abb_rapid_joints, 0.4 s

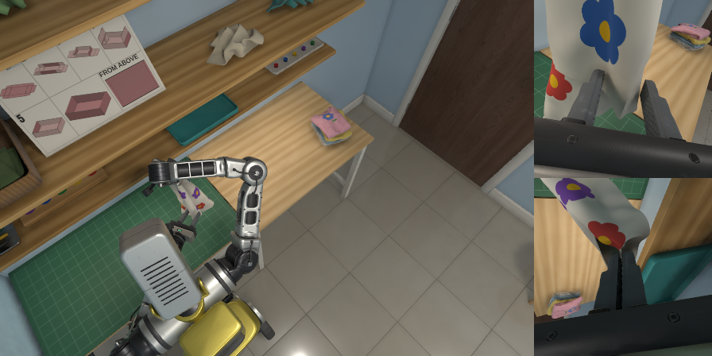R joints 144 43 -102 103 -80 105 -57, 428 -233 1275, 45 -28 -85, 86 39 33, 2. L joints 25 -2 -56 109 -163 45 5, 383 -217 1008, 45 -87 -21, -89 -46 0, 39. Torso joints 425. Base. Camera -280 -73 2303, 38 -32 -86, -68 -73 -3
T_ROB_R: MoveAbsJ [143.5,42.6,-102.4,102.9,-79.7,104.9,-56.6], vmax, fine, tool0;
T_ROB_R: g_MoveTo 2.2;
T_ROB_L: MoveAbsJ [24.6,-2.3,-56.5,108.6,-163.5,44.8,5.4], vmax, fine, tool0;
T_ROB_L: g_MoveTo 39.3;
Set_torso [424.9];
Set_base [0.0,0.0,0.0];

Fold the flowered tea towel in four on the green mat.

T_ROB_R: g_MoveTo 0.4;
T_ROB_L: MoveAbsJ [25.0,-2.9,-56.5,107.6,-163.3,44.5,5.3], vmax, fine, tool0;
T_ROB_L: g_MoveTo 29.3;
Set_base [0.1,0.0,0.0];
